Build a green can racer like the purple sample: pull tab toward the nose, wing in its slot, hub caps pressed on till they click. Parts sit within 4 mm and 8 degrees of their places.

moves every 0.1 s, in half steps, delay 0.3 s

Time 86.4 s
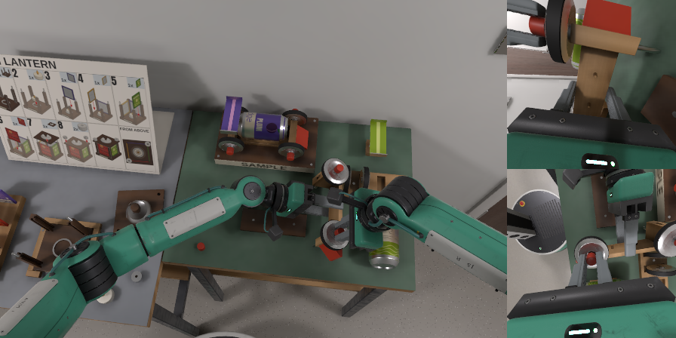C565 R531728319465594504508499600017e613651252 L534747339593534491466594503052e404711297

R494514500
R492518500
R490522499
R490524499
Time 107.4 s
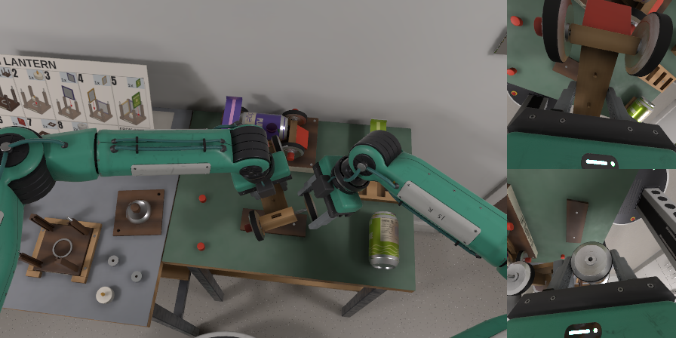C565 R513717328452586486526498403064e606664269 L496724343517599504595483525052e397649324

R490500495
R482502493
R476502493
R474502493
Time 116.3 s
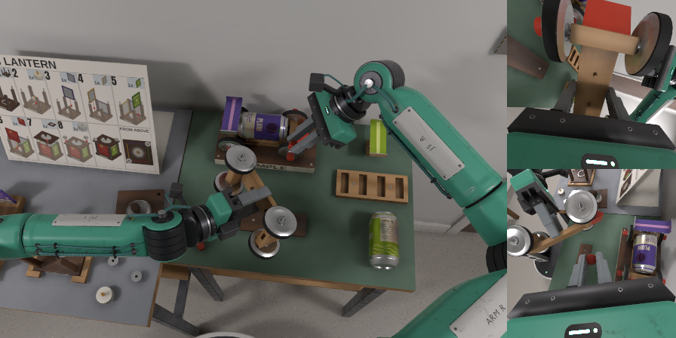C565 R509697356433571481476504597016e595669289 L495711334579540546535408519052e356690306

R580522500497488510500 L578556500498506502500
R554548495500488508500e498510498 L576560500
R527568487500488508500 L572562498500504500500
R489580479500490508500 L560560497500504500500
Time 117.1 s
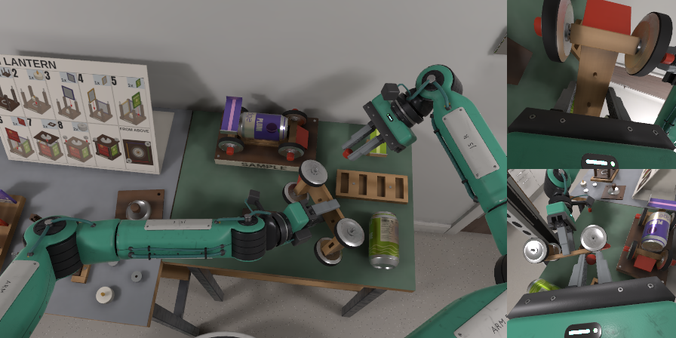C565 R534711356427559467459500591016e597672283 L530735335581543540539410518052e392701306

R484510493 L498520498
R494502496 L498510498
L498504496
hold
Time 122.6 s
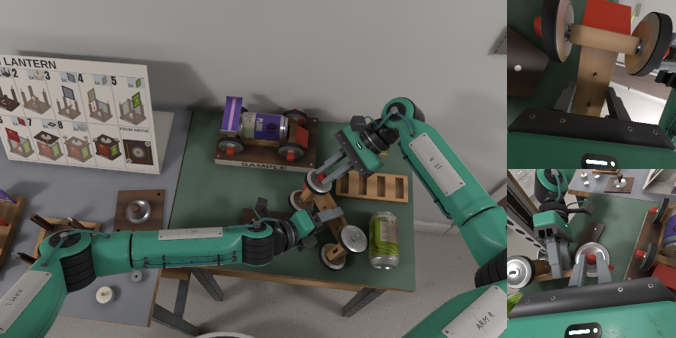C565 R523729351426557465457500590017e594681283 L532746335581544540539410519052e397707301

hold
hold
hold
hold
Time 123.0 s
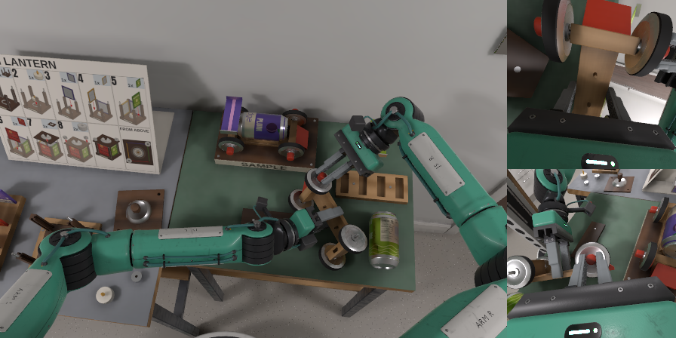C565 R523729351426558465457500590016e594681283 L532746335581544540539410519052e397707302

R498496496498500498516
hold
L498498498
hold
R500496500
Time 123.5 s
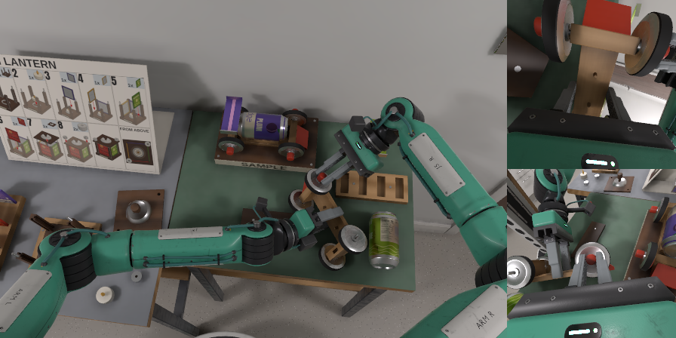C565 R523729351427558465457501590025e594681283 L532746335581544540539410519052e397707301

R502488500
R508478502
R516466505
R524454507 L498494498
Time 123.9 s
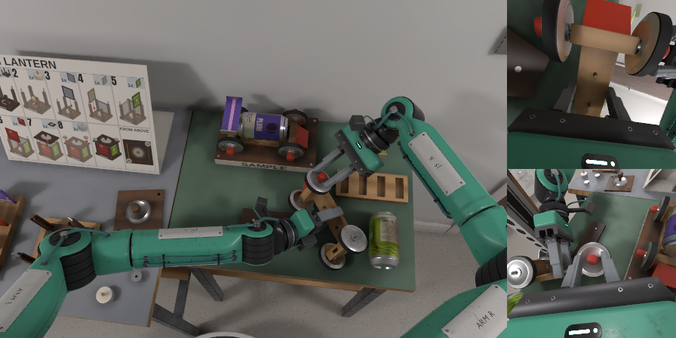C565 R523728351427558464457501590032e594680283 L532746335581544540540410519052e397707302

R537442512502502498500 L498486498
R547432515502506494500 L496474498
R546426509500508492500 L486458495
R528424500501508490500 L472446494
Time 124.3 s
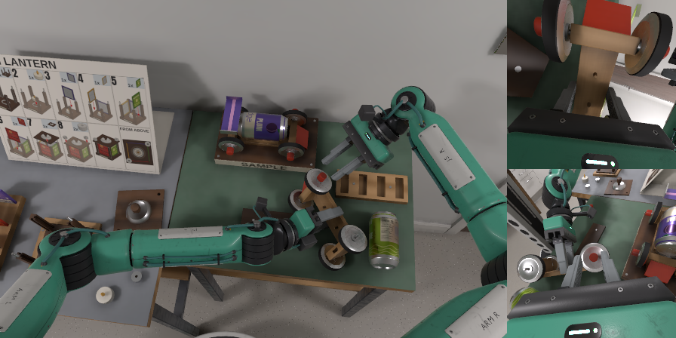C565 R528720353427558465457501590032e595678283 L532746335581544540539410519052e397707302

R493432486501510490500 L446440495
R459448472501512488500 L426438492
R432468462501512488500 L414438491
R416488457503512488500 L412440491
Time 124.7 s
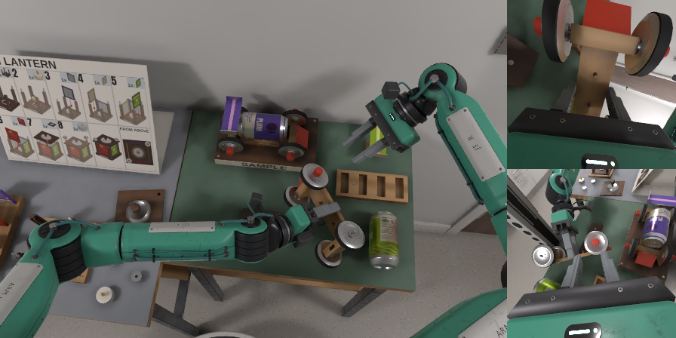C565 R536705355429564470463503593032e599670281 L528737334581544540539410519052e393703305

R410508455503514488500 L412444493
R410518457501514490500e500500500 L412446493
R408524459501514490500 L410448493
R410526461503514490500 L408452493
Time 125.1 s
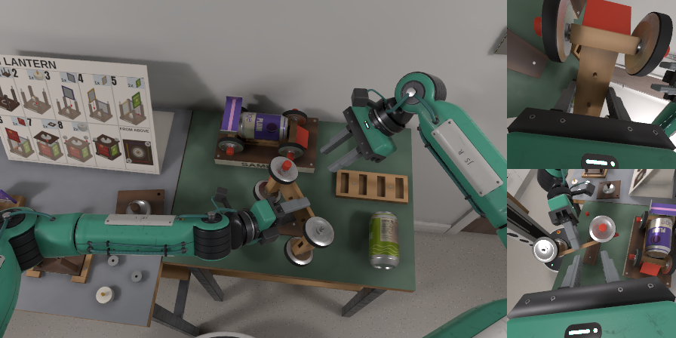C565 R521700347433571477472505596032e602666277 L510724333581544540539410519052e375696309

R412530461503512490500 L406458493
R414536463503512490500 L404462493
R414540463503514490500 L400466491
R418542465503514490500 L400472491
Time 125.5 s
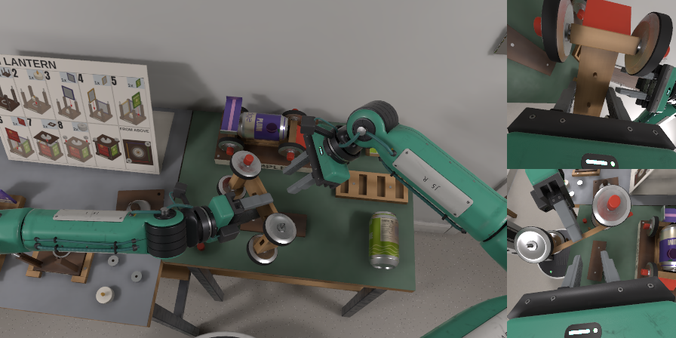C565 R502705338437576485483506598032e601667278 L490713331581544540539410519052e356687308

R418548465503514490500 L396476492
R420552468503514490500 L396482492
R424556470503514490500 L398486490
R425560472505514490500 L396492490
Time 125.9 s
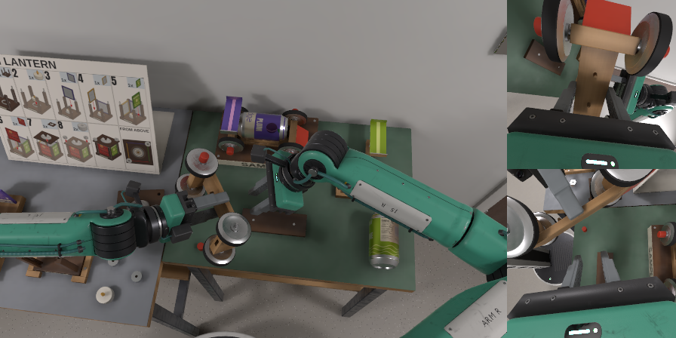C565 R483715330442581492494505600032e596674284 L468707330581544540539410519052e335677301

R429566474505514490500 L394496492
R437570477502512492500 L400498493
R443578481502510494500 L412500493
R451578485502508496500 L434502494
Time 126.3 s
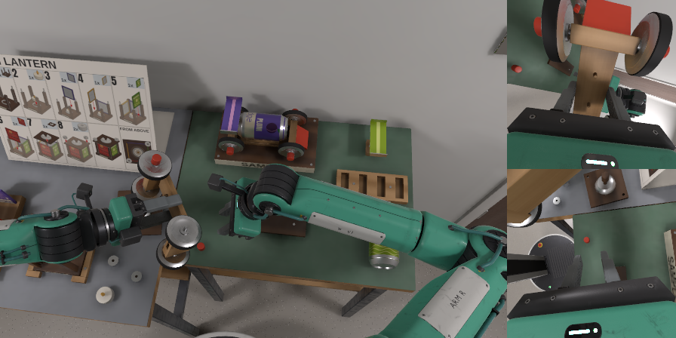C565 R466728324447585500505503600032e585685292 L446704328581543540539410519052e315666287

R462572490502504498500e462540502 L462502498
R476558493502502498500 L484500499
R488532497
R496512498
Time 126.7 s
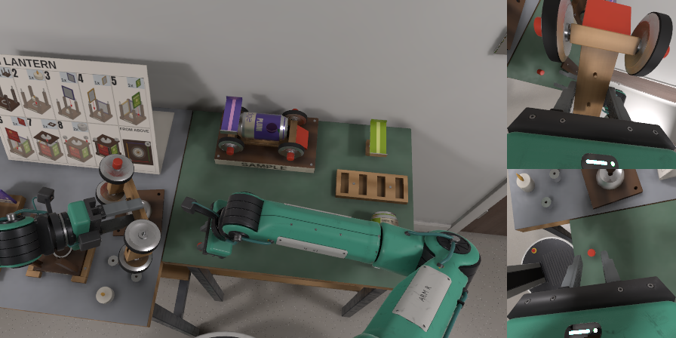C565 R454745320451587505512501599032e573698295 L429705326581543540539410519052e302654273

hold
hold
hold
hold
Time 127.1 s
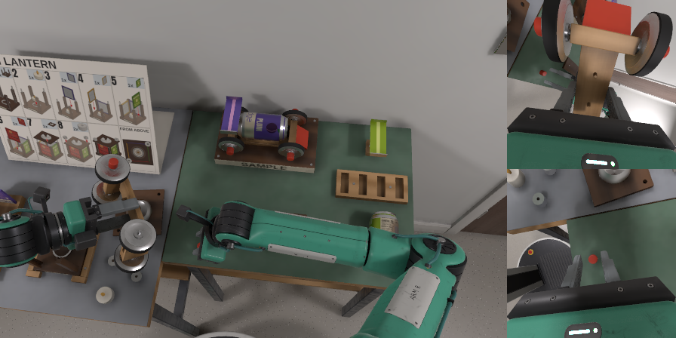C565 R451751320451587506512500599032e569702295 L427705326581544540539410520052e301652271

hold
R504500498 L504498498
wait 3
R500506500500500502500
R498516500502500502500
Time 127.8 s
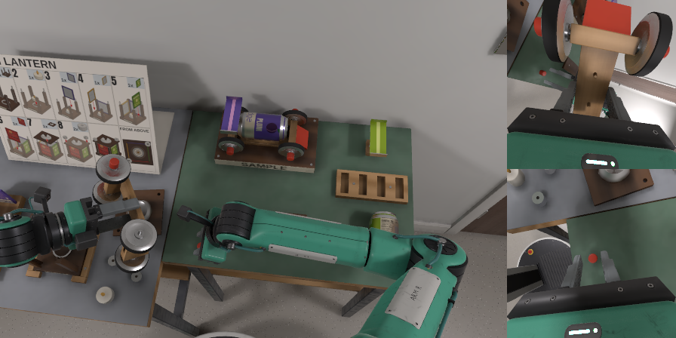C565 R452752320451587506512500599032e569702294 L428705326581543540539410519052e302653272

R500522500502500502500
R500522500 L502498498
R502516498
R500508498
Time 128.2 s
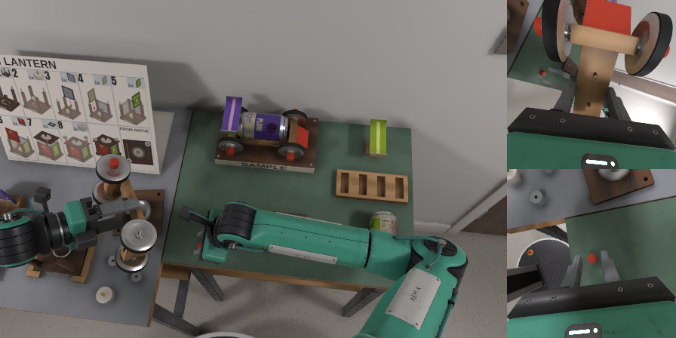C565 R451753320451587506512500599032e569703294 L428705326581544540539410519052e302653272

hold
R500500496
R502500496500500500468
hold
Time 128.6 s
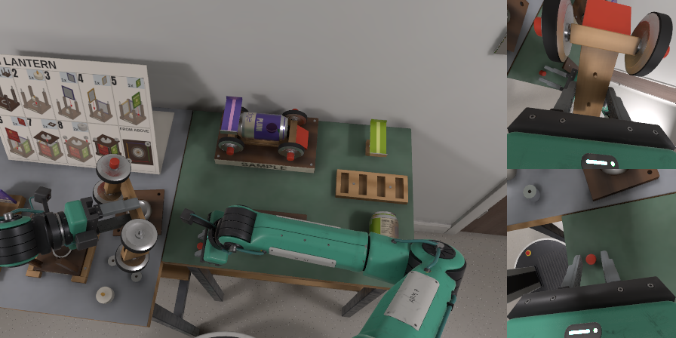C565 R451757320450586506512500599032e569704292 L428705327581544540539410519052e302653272

hold
hold
hold
hold
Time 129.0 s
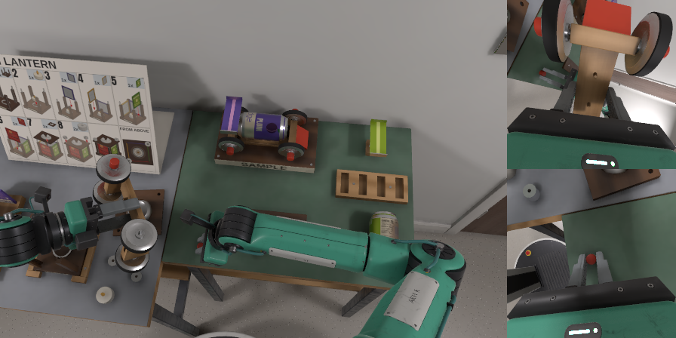C565 R451757320450586506512500599017e569704292 L428705327581544540539410519052e302653272

R502484498
R504468498
R510446499
R520424499498498502500
R534412500498496504500
R544404498498496506500 L504498498
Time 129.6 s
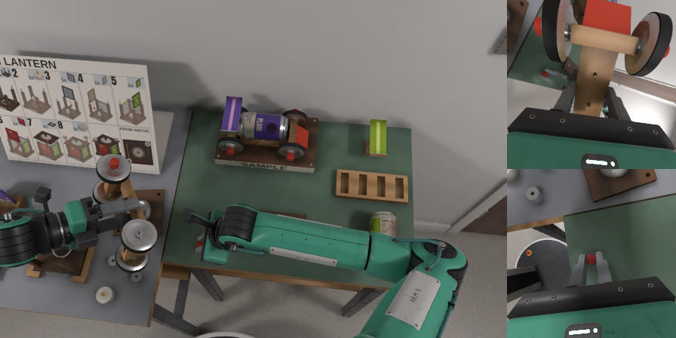C565 R452754320450587506512500599016e570703293 L428705327581543540539410519052e302653272

R554406501496496508500 L518494499
R562412503494494508500 L536488502
R568420506493494510500e562430473 L564480508502498500500
R576424510495494510500 L588476511502496500500
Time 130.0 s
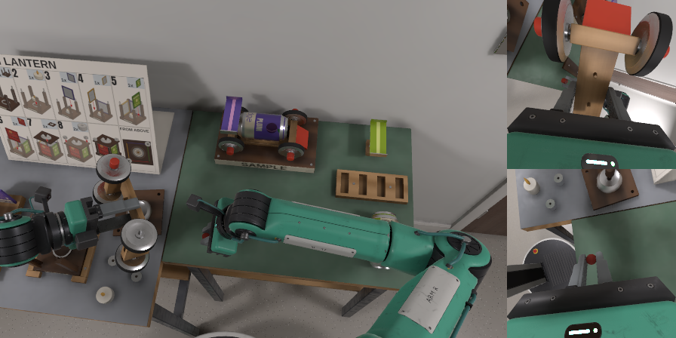C565 R459736320448585504510501599016e578694294 L428705327581543540539410519052e302653272

R582430510495494510500 L598478511500496500500
R584436511496494508500 L598480511500496498500
R587438513496496508500 L602484512500494498500
R588446511494496508500 L604492512e596540575
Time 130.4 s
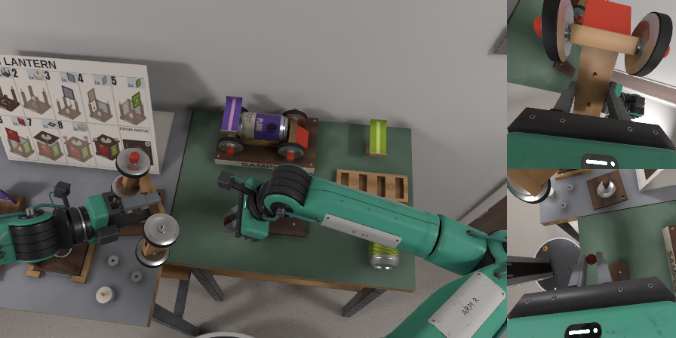C565 R474718322443582499506506600016e592679287 L441702329580544541539410520052e310660282

R591452513493494510500 L604502512500496500500e600538568
R595456515495494510500 L599510513502496500500e601542554
R595462513496494508500 L596518511502496498500e600544542
R595468513496494508500 L596526511500496498500e600548532
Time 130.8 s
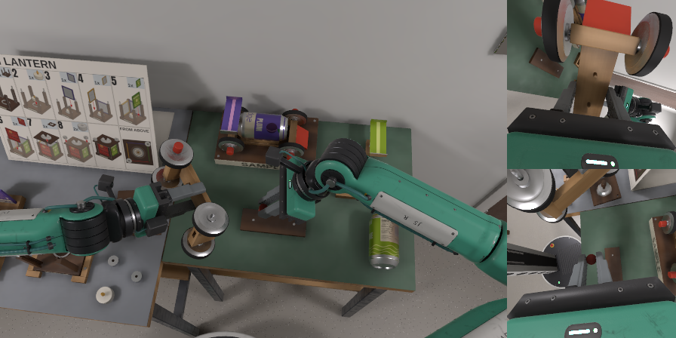C565 R493705325438578493502510599016e603666275 L464700332579543543538410521052e328670299

R597472513496494508500 L594536511500496498500e601550522
R597478513496496508500 L588544511500496500500
R599486513496496508500 L586552509500496500500
R599494513496494508500 L586556509500496500500
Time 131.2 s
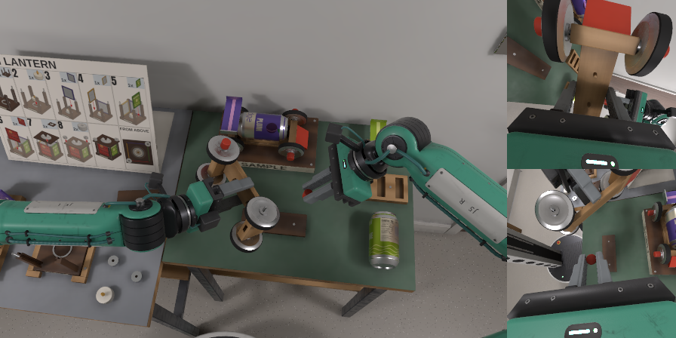C565 R515697330433573488497513599016e610656263 L486704336578543546537410522052e351680309

R598508511496494508500 L584560511502496500500
R592524507496494506500 L580560510502496498500
R572546500496494506500 L578564510500496498500
R542564492496496506500 L576566508500496500500
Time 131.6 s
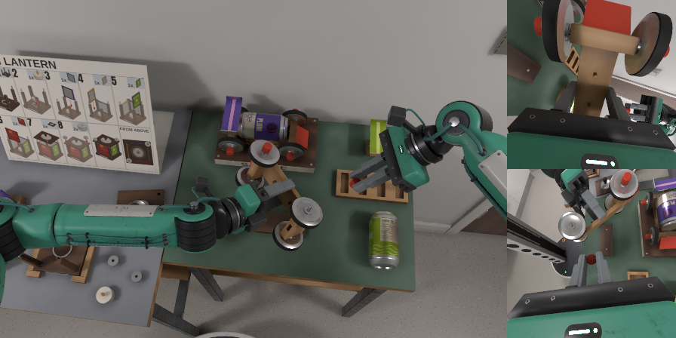C565 R538694334429568483492516598016e612650256 L506715339576543548536410523052e372691311

R505578482496496506500 L568566508
R475580475 L554558505502498500500
R457570474 L530548502
R453556475500500500500 L512542499
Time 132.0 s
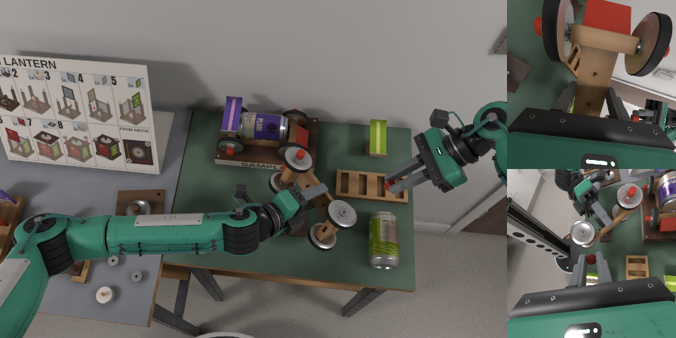C565 R554704335426563478487519597016e612652256 L525730342575543550535410524052e391701306

R469532484 L500532500
R484514493 L500522498
L498514498
R498498496
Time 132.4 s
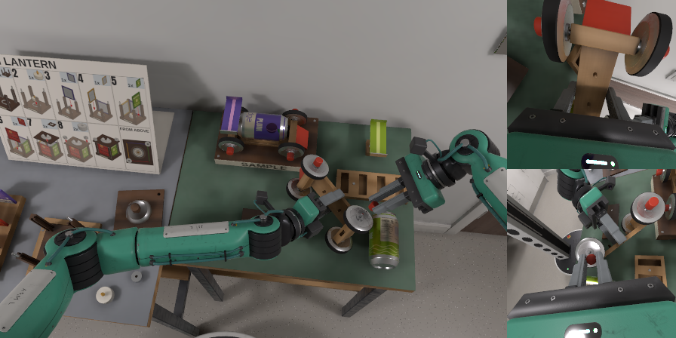C565 R547720330425561476485520597016e611656257 L533742343575542551535409524052e400707301

hold
hold
hold
hold
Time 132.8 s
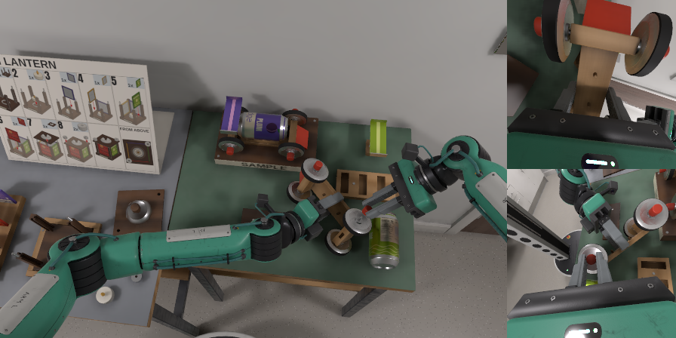C565 R545722329425561476486520597016e611656257 L533745343575542551535409524052e401709299

R498498498
hold
R496498498 L496496498
R494496498
L496496498
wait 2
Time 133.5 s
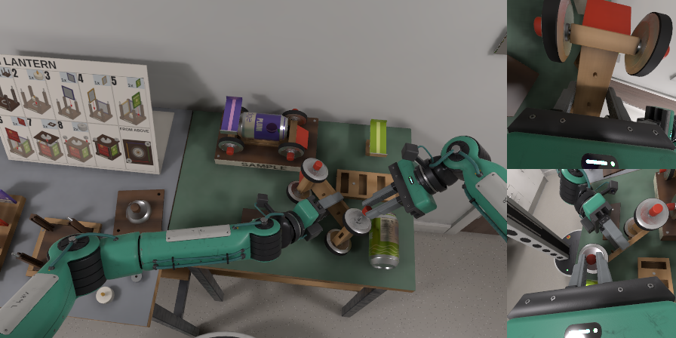C565 R545722329425561476486520597016e611656257 L533745343575542551535409524052e401708299

R498498496 L498496496
hold
L498500498
L498502498
L498502498
L498502498
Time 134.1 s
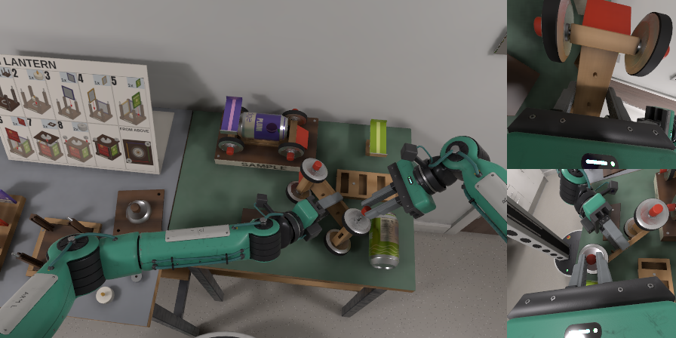C565 R545722329425561476486520597016e611656257 L533745343575542551535409524052e401709299

L498502498
L498496498
hold
hold
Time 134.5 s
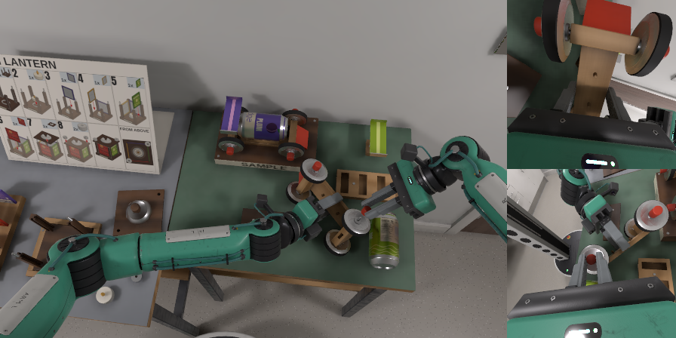C565 R544721329425561476486520597016e611656257 L533746343575542551535409524052e401709299

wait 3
R496502496
R496506496
R496508496502500502500
R496508496502502502500
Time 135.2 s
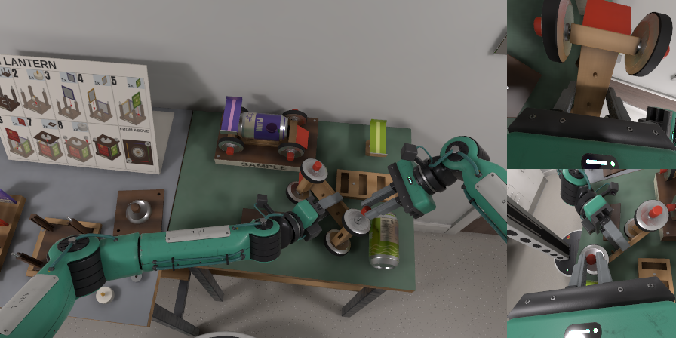C565 R545722329425561476486520597016e611656257 L533746343575542551535409524052e401709299

R494508496
R494508496
R494508494
R494508494
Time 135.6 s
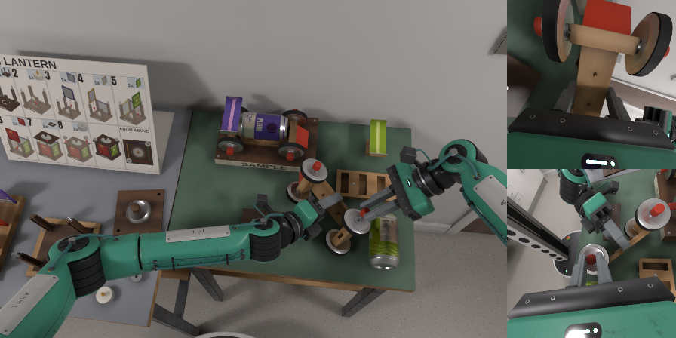C565 R544724328424561477486520597016e611657257 L533746343575543551535409524052e401709299

R494504496
R496502498
hold
hold
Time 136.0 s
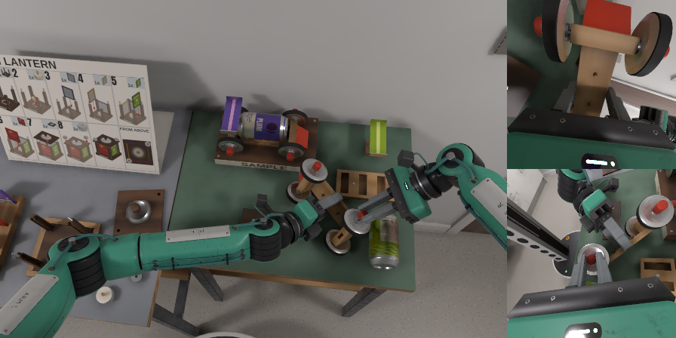C565 R543726328424561477486520597016e611657257 L533746343575542551535409524052e401709299

hold
R496498496
R496502496
R496506496
R494506496
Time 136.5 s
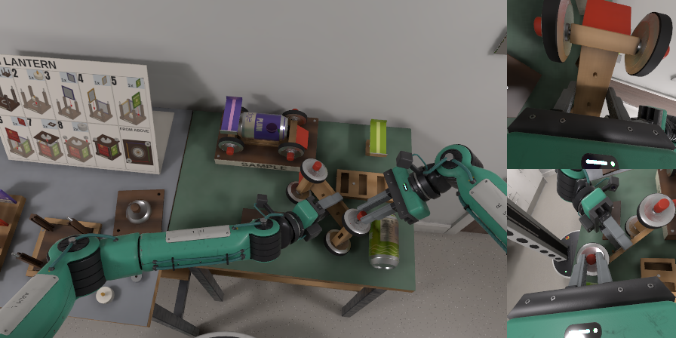C565 R543726328424561477486520597016e611658257 L533746343575542551535409524052e401709299

R494508496
R494508496
R492510494
R492514492 L498496498500500498500
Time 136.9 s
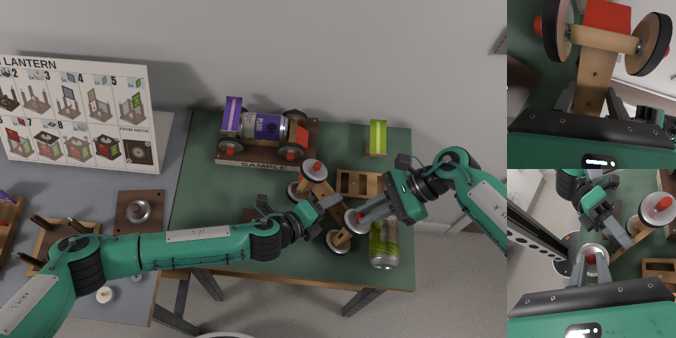C565 R542728327424561477486520597016e611658257 L533746343575543551535409524052e401709299

R490518491
R490522491
R488526491 L500496498
R498498498500500500500 L498498498500500500500
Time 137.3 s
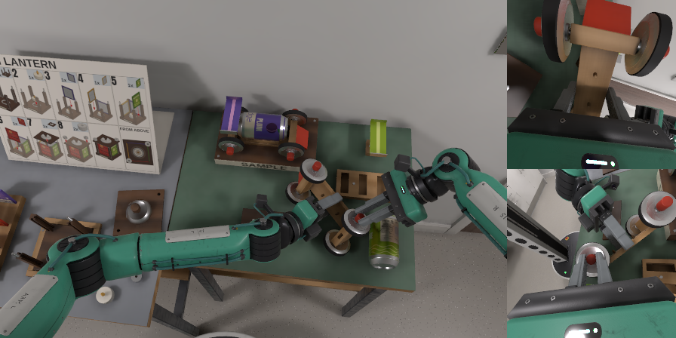C565 R542728327423560477486519597016e611659257 L533746343574543551535410524052e401709299

R500496498500500498500
hold
hold
hold
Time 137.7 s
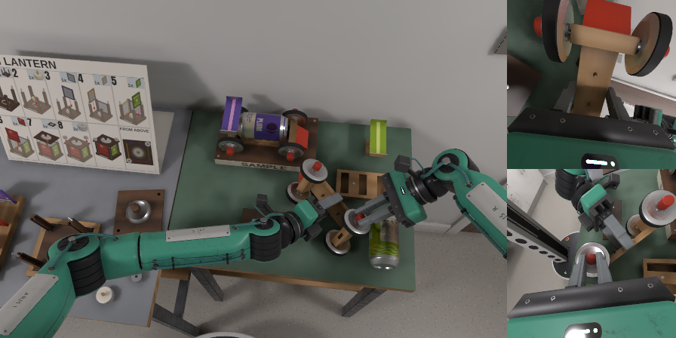C565 R542729327423560477486519597016e610659257 L533746343574543551536410524052e401708300

R498496498
R498496498500500500516
hold
hold
